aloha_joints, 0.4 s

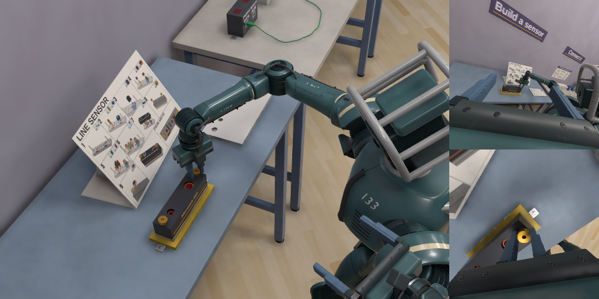R joints 82 55 -85 86 -95 89 90, 510 -334 91, 0 -1 -100, -86 -52 1, 24. L joints 50 62 41 128 -57 86 31, 238 267 531, 59 -80 -7, -78 -59 20, 110. Torso joints 439. Base. Camera 441 828 1388, -1 -69 -72, -100 8 -6
[0.866, 1.082, 0.707, 2.239, -0.989, 1.493, 0.537, 1.00, 1.430, 0.953, -1.476, 1.505, -1.661, 1.553, 1.578, 0.22, 0.439, 0.000, 0.000, 0.000]

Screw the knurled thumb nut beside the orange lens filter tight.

[0.866, 1.082, 0.707, 2.239, -0.989, 1.493, 0.537, 1.00, 1.430, 0.953, -1.475, 1.504, -1.661, 1.553, 1.594, 0.36, 0.439, 0.000, 0.000, 0.000]
